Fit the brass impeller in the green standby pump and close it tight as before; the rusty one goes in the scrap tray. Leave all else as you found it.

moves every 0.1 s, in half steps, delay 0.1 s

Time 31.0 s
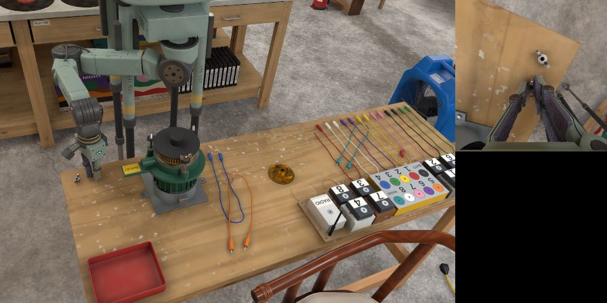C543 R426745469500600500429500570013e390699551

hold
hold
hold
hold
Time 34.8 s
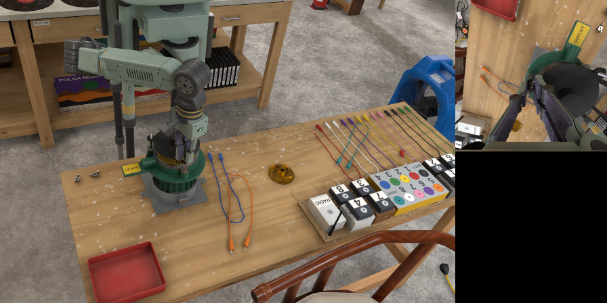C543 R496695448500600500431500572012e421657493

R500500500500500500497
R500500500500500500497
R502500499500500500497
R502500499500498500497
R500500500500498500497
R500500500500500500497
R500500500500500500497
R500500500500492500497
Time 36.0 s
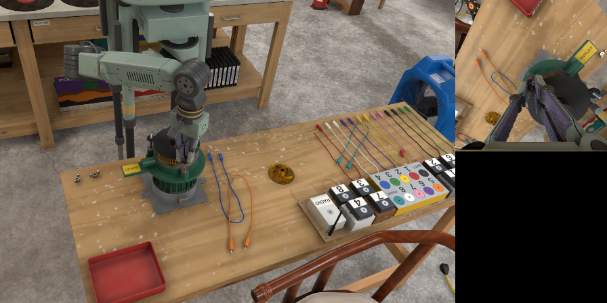C543 R496695448500600500404500526012e421661491

R500500500500422500500e500490504
R500500500500468500500
hold
R500500500
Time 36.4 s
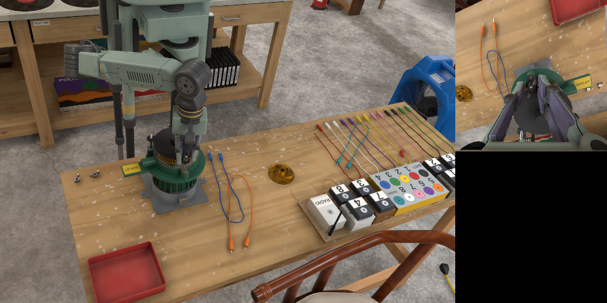C543 R496695448500600500400500491034e421659491

hold
R499500503
R486498520500498500500
R470496535500496500500
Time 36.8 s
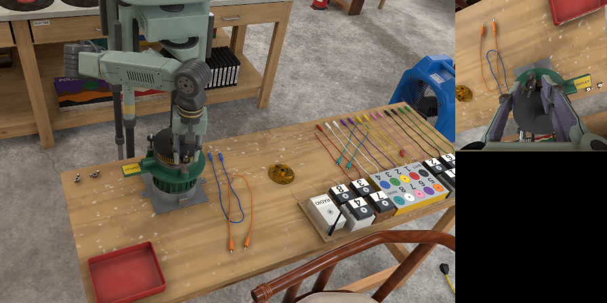C543 R495695449500600500400500491038e420660492

R452496527500496500500
R446498505502496499500
R457502476502494499500
R475502456e503494501
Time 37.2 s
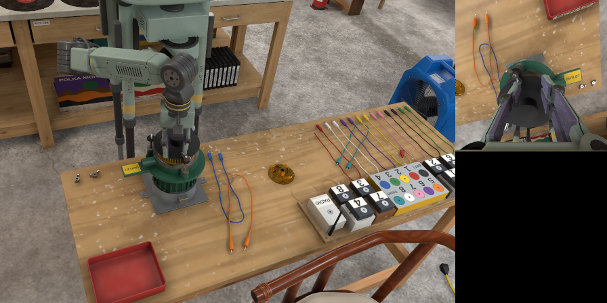C543 R486695451500600500401500488038e414662498

R498500445500496500500e521472492
R516500447498496501500e531472482
R538500464498494501500
R550500492
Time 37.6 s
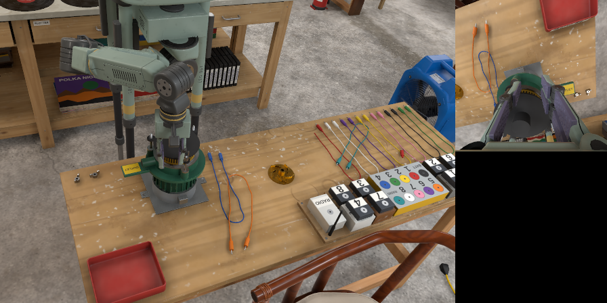C543 R488695441500600501401500484037e419658494

R546498521500496500500
R531498542500494500500
R505500552
R486498553499496498500
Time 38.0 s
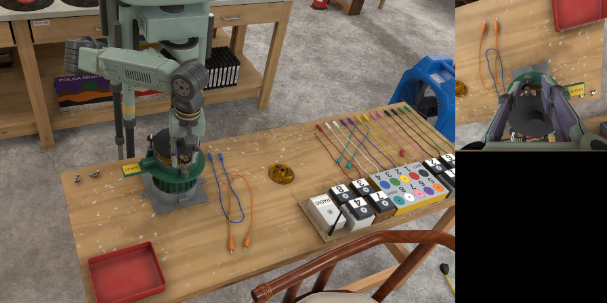C543 R495695446500600500402500481037e421657493

R465498533500494500500
R452500508502494499500
R454500479502496499500
R465500460500496500500
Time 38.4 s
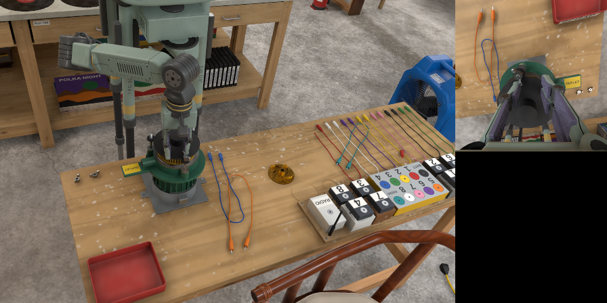C543 R487694451500600500403500477038e414659499

R490500446500496500500
R513502446501496502500
R537500462501496502500
R550500490498494501500
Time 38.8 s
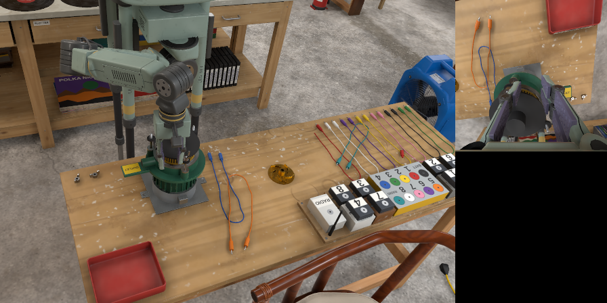C543 R487695441500600501403500475037e417659495

R549498518497494499500
R536498538
R512498549500496500500
R488500552500494500500
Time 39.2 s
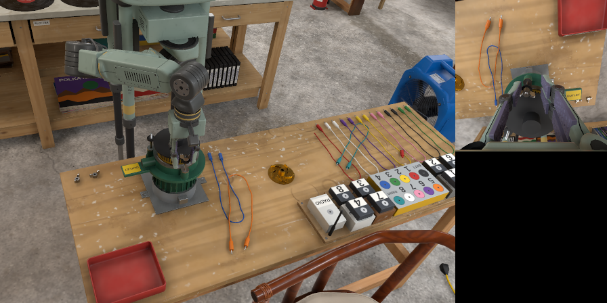C543 R495694447500600500404500471037e421658493

R466500534
R452500510500496500500
R452500482502496499500
R460500462502494499500
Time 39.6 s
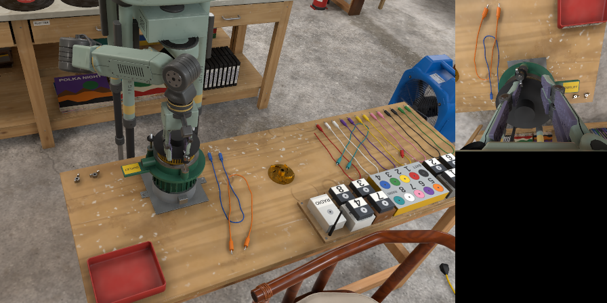C543 R487694450500600500405500467038e415660498

R484500448501494502500
R512500446
R537500462498496501500
R551500487500496500500
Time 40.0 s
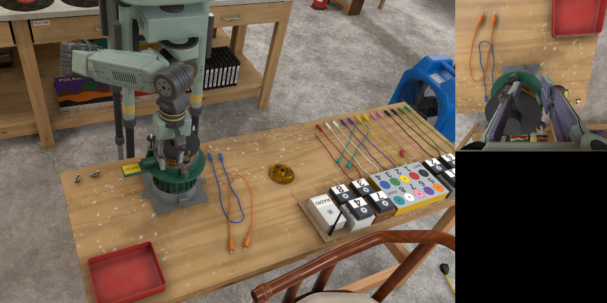C543 R488694441500600501407500464037e419660493

R550500513500494500500
R540500532
R516500547497496499500
R489498549498496501500
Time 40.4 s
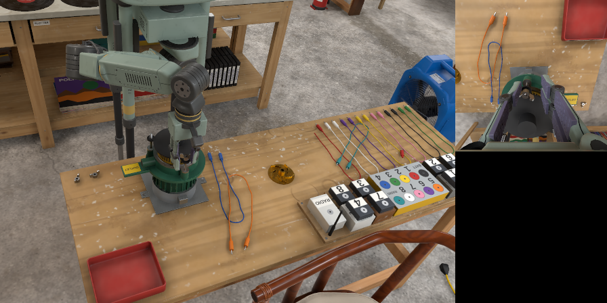C543 R495694446500600500408500461037e421659491

R465498537500494500500
R454498513502494499500
R450500487502496499500
R457500467502496499500e491500510
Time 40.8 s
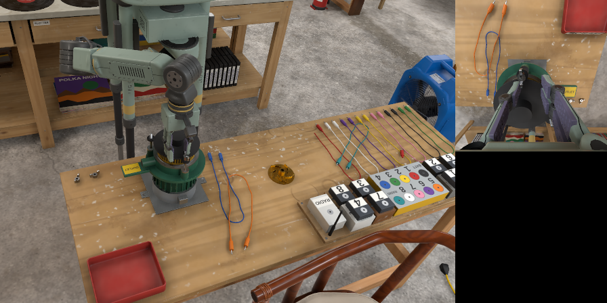C543 R489694450500600500409500458038e416660496

R484500453500496500500e512480498
R510500447500496500500e529478480
R536500460498494501500
R548500480
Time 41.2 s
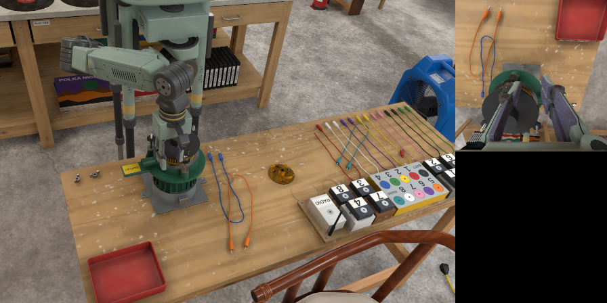C543 R487694441501600501411501455038e417658496

R550500509498496501500
R544500530500496500500
R519500544500494500500
R494498547500502500500
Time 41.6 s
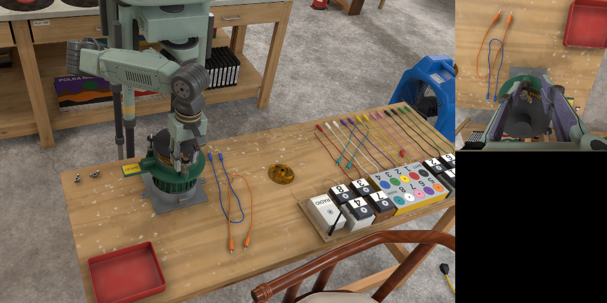C543 R496694444500600500412500452037e423657491

R494500530500546500500e485496516
R507502506500594500472e502476512
R511504496502620499500e510470509
R505500496502618499500e505480509
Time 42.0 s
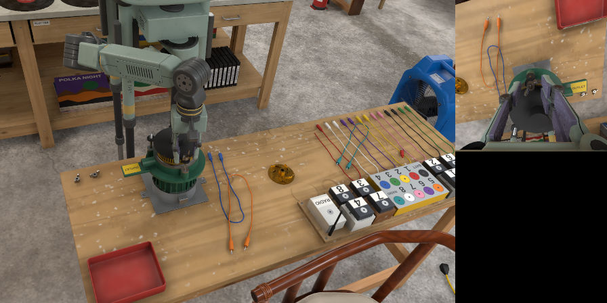C543 R496694448500600500400500492036e421654494

R500498500500574500500
R500500500500530500500
hold
hold
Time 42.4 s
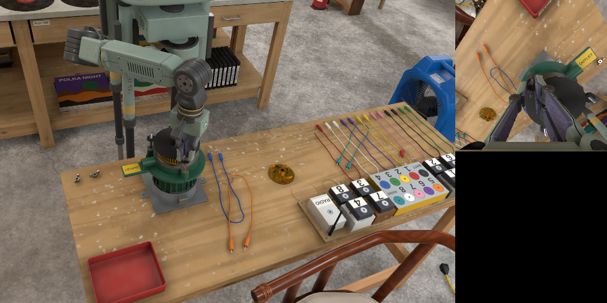C543 R496694448500600500407500536013e422651496

hold
R500500500500500500497
R500500500500500500497
R500500500500500500497
R500500500500500500505
hold
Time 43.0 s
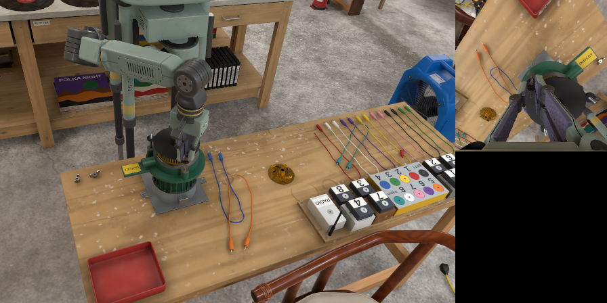C543 R496694448500600500407500536013e421651496

R500498500
R500496500
R500496500
hold
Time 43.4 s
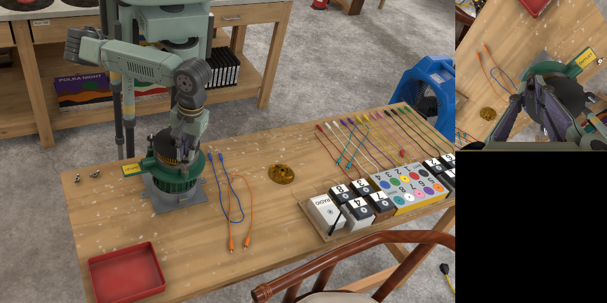C543 R496694448500600500407500536012e422651496

hold
R500476500
R494452502e504502494
R465446515500506500500e481516507
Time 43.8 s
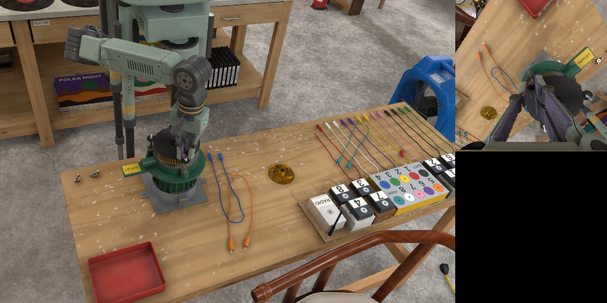C543 R496690448500600500407500536012e422650496

R429460532500514500500e455516539
R397484546500520500500e433518571
R385506552501520502500e424520593
R381524554503520501500e427520607
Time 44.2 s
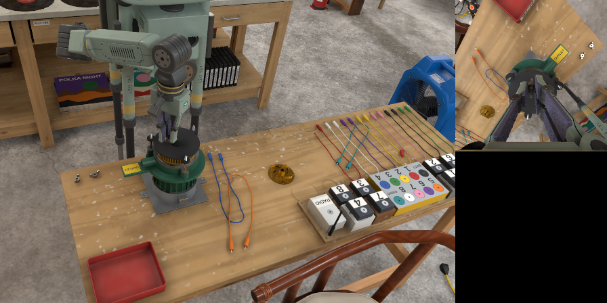C543 R481684455501600499411501546012e414653503

R381532554503520501500
R384544555502520499500e441536615
R393556550500520500500e454530616
R402578546501520502500e467516622
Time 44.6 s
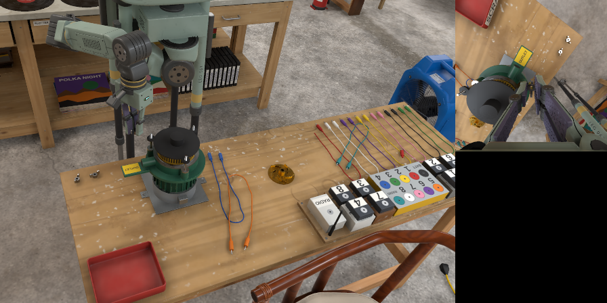C543 R457692466501600500418501558012e400659526

R418594538501520502500e476524601
R438610528501520502500
R456620519500520500500
R475626512500518500500
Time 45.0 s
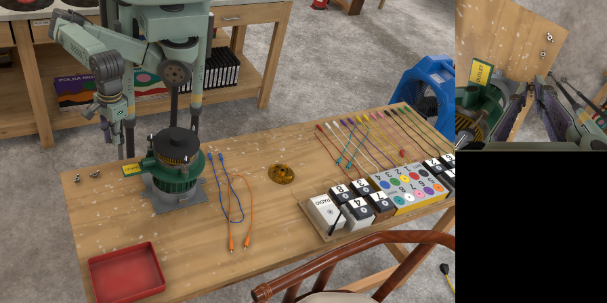C543 R440715473500600500429500570012e393669549

R486626508500518500500e485572516
R495616504500514500500e488574502
R500596500500510500500e494542500
R502568499e498510501
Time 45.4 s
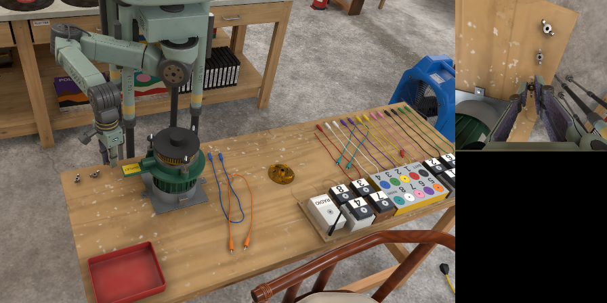C543 R438739474501600501436500577012e390682551

R500542500e500504500
R500520500e499506503
R500508500498502501525e499508503
Re500504500
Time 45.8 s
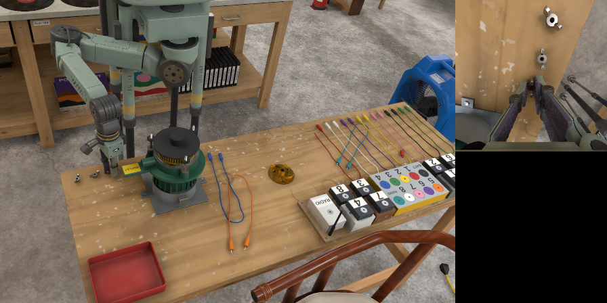C543 R438745474500600500437500578012e390682551

R500504500500500500500
hold
hold
hold
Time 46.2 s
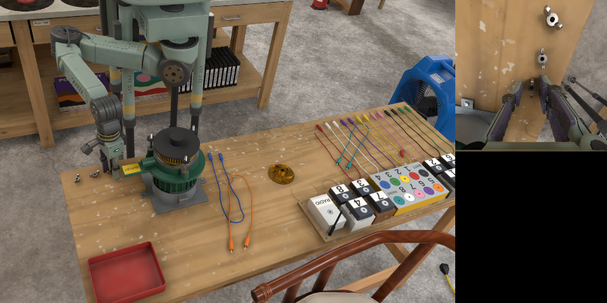C543 R438745474500600500437500578035e390683551

hold
hold
R500468500e500498500
R500432500500500500519e502486499
R500398500e504464500
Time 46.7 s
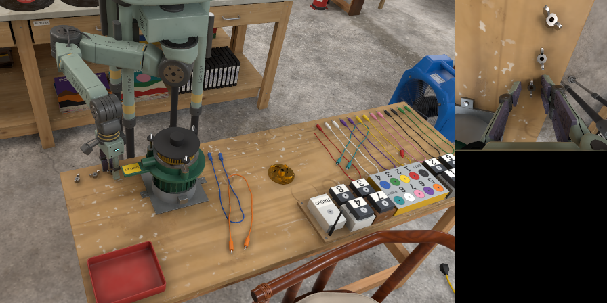C543 R438741474500600500437500578038e390682551

R500382500e509446496
R507368497e513434489
R518362495e516430481
R536368493
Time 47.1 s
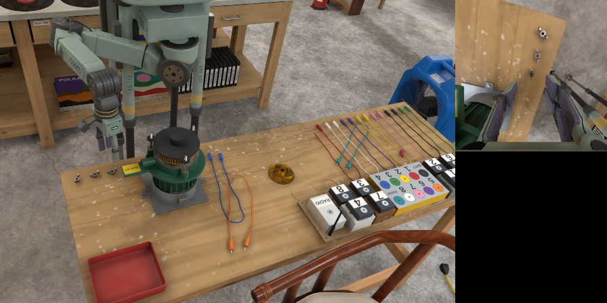C543 R439717474500600499437500578056e392670549

R556376489
R582390484e530430433
R600408481e528458406
R614432478e533478385
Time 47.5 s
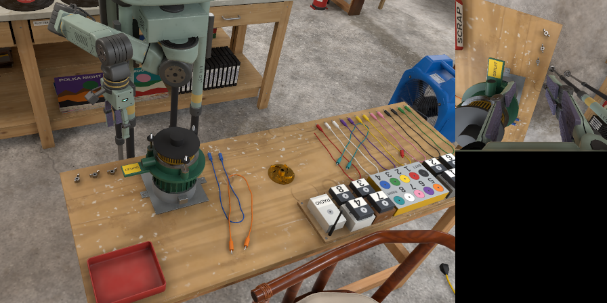C543 R449695472500600499437500578057e397658542

R626450476e544484374
R632470475e554494366
R632488475e562492376
R600526481e545500416
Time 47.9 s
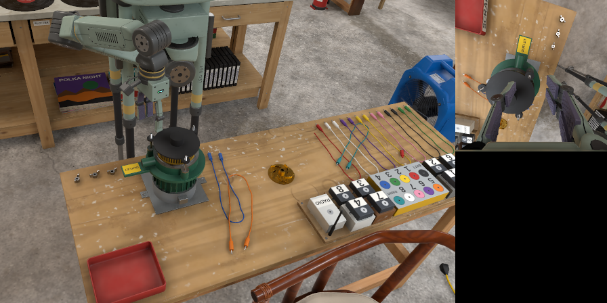C543 R477683467500600500437500578057e409654511

R558556489e520510458
R525560497
R508544499499500498473
R502524499
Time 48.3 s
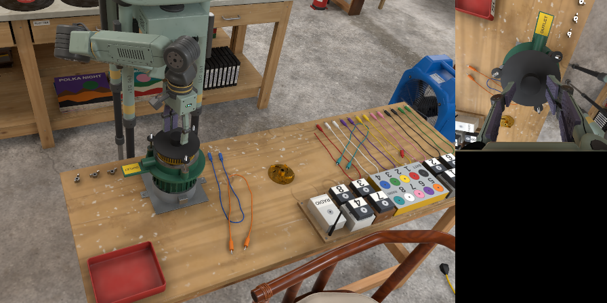C543 R488693465500600500437500578057e411656505

R499508498
R498502501
hold
hold
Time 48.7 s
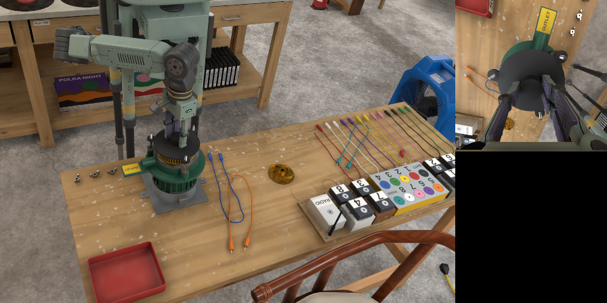C543 R488695465500600500437500578039e411657505

hold
hold
hold
hold
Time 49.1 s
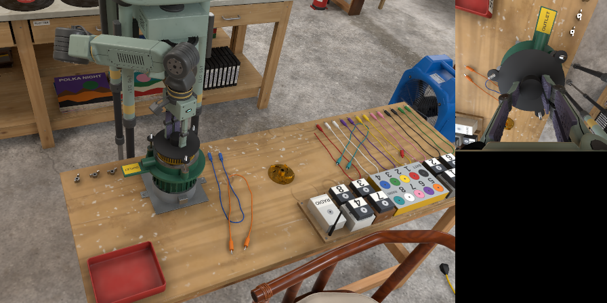C543 R488695465500600500437500578038e411657505

R500476500
R496452495
R475436480
R448440460
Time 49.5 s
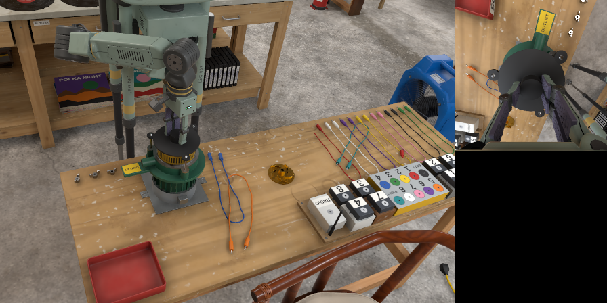C543 R488688464500600500437500578038e412654506

R419466439
R402494424
R396516418e485510516
R393524415e489508515
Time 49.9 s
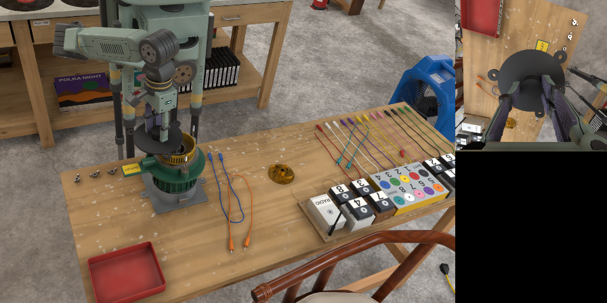C543 R474683453501600500437500578038e410656507

R394534418
R397552421
R411574429e489522500
R424594441e488524502
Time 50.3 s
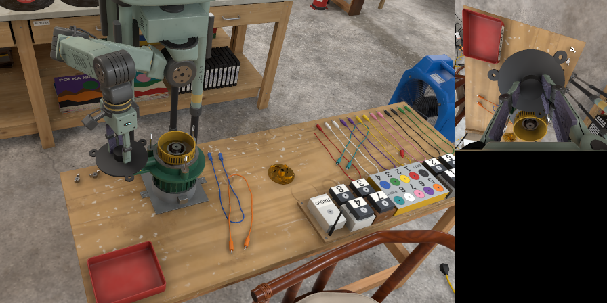C543 R452689437501600501437500578038e407660508

R442610456e485540499
R458626469
R478634481
R490636491
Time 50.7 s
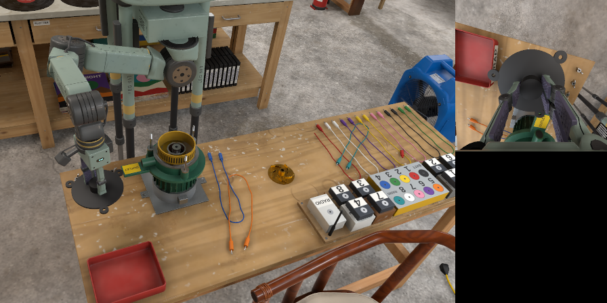C543 R439715426500600500437500578038e403672508

R499622496
R502606499
R503576501
R501546502
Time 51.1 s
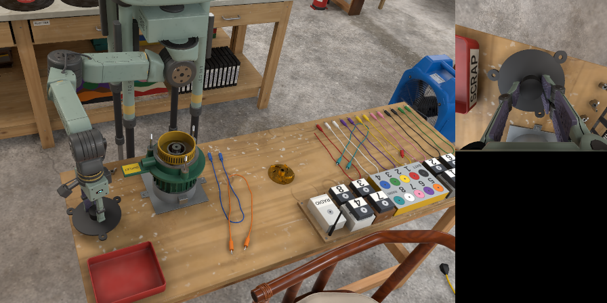C543 R438739426500600500437500578038e401682508

R501522502
R500510500500500500519
hold
hold
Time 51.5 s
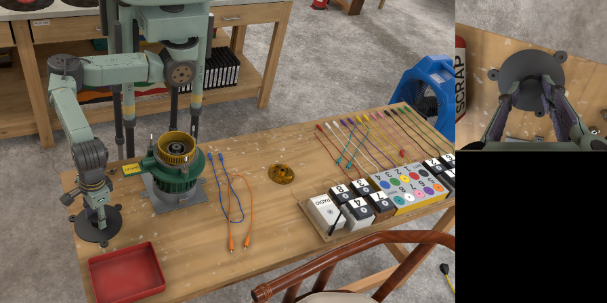C543 R438743426500600500437500578042e401683508

hold
hold
hold
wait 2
R500470500
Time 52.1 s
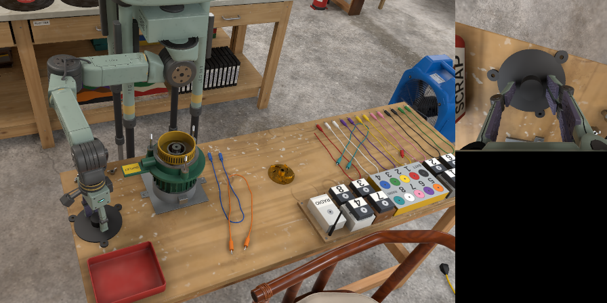C543 R438743426500600500437500578057e401683508

R500438500500500500540
R503406501500498500540
R507394506500494500540
R518384513500492500540
